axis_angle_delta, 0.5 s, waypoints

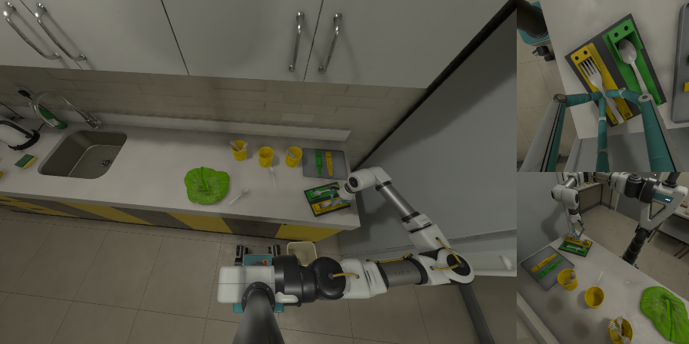R 380 -435 64, 0 1 -100, 72 -70 -1, 4, tips 0 -7 199, 11 6 200, -5 2 199. Base. Camera 60 -12 1006, 48 0 -87, 0 -100 -1

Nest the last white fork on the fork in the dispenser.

position: 0.0 0.0 -2.7; rotation: 0.10 0.04 0.99 0.6; gripper: 0.0; thumb: 0.0 0.4 -0.1; index: -0.8 -0.4 -0.3; middle: 0.7 -0.3 -0.3
base: 0.0 0.0 0.0
